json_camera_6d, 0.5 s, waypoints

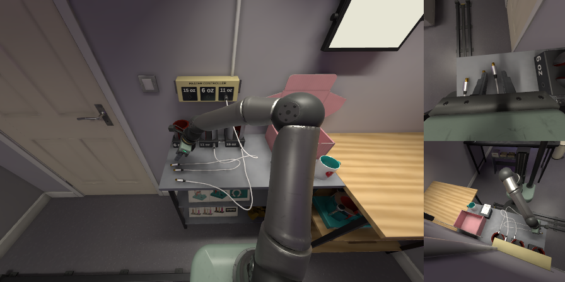R -172 73 711, -52 63 58, -1 -68 73, 30. Base. Head -1 43. Camera 1470, 0 -73 -68
{"arm": {"position": [-0.172, 0.073, 0.711], "rotation": [-0.854, -0.375, -0.361, -0.011, -0.680, 0.733], "gripper": 0.030}, "base": [0.000, 0.000, 0.000], "head": [-0.015, 0.750]}

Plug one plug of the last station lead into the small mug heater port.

{"arm": {"position": [-0.185, 0.122, 0.754], "rotation": [-0.865, -0.291, -0.409, -0.115, -0.678, 0.726], "gripper": 0.030}, "base": [0.000, 0.000, 0.000], "head": [-0.017, 0.751]}
